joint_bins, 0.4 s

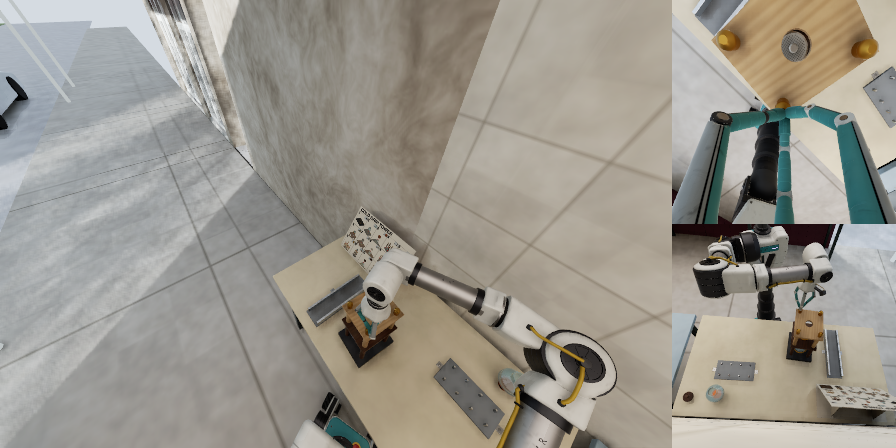R joints 116 16 -95 104 -66 87 2, 356 80 369, 0 0 -100, -9 -100 0, 0, tips 0 -4 199, 6 4 199, -6 4 199. Torso joints 402. Base. Camera 60 36 1147, 61 35 -71, 50 -87 0

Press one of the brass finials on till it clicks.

126 128 126 130 125 125 129 0 128 128 128 129 128 128 128 128 128 128 128 128 128
